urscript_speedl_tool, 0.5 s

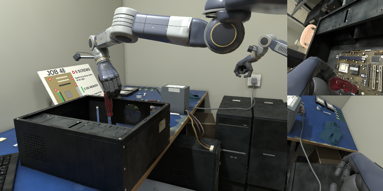R 563 219 1285, 0 100 0, -54 0 84, 8, tips 18 31 106, 18 63 108, 7 43 74, -10 40 66, -22 39 60. L -153 223 936, 11 98 14, -34 -10 94, 21, tips 20 -29 124, 17 -69 124, 4 -63 124, -13 -62 121, -28 -65 109. Base. Camera 411, 0 24 97, 100 2 0

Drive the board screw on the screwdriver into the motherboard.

speedl(in_tool([0.000, 0.000, 0.000, 0.00, 0.00, 0.00]), a=5) # right
rq_move(235) # right
set_thumb([0.000, 0.000, 0.000]) # right
set_index([0.000, 0.000, 0.000]) # right
set_middle([0.000, 0.000, 0.000]) # right
set_ring([0.000, 0.000, 0.000]) # right
set_little([0.000, 0.000, 0.000]) # right
speedl(in_tool([-0.011, 0.014, 0.001, 0.00, 0.00, 0.00]), a=5) # left
rq_move(237) # left
set_thumb([-0.005, 0.000, 0.000]) # left
set_index([0.000, 0.000, 0.000]) # left
set_middle([0.000, 0.000, 0.000]) # left
set_ring([0.000, 0.000, 0.000]) # left
set_little([0.000, 0.000, 0.000]) # left
set_base([0.000, 0.000, 0.000])
